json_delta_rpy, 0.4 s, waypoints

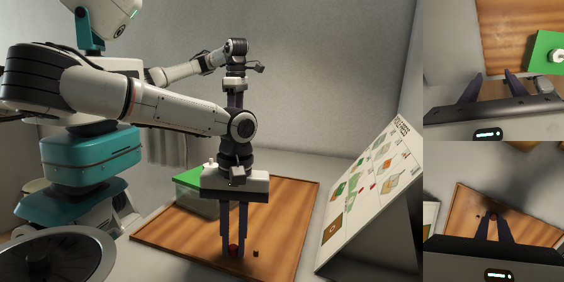R 534 -151 30, 0 0 -100, -98 -20 0, 21. L 399 292 194, 0 0 -100, -4 -100 0, 64. Base. Camera 672 -618 390, -36 90 -26, 93 37 0

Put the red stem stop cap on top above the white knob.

{"right": {"position": {"x": -69.7, "y": 111.8, "z": 96.3}, "rotation": {"roll": 0.0, "pitch": 0.1, "yaw": 0.0}, "grip": 0.00}, "left": {"position": {"x": 0.0, "y": 0.1, "z": 0.0}, "rotation": {"roll": 0.0, "pitch": -0.1, "yaw": 0.0}}}
